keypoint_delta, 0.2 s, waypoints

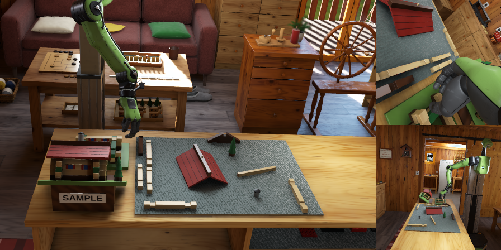R -165 929 1574, -27 96 -5, 53 11 -84, 26, tips 15 26 124, 23 67 125, 7 67 125, -10 40 66. Base. Camera 1036, 4 49 87, 100 -8 0

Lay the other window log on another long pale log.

R529502490495499499522506511t500500500i500500500m500500500r500500500 B500500500
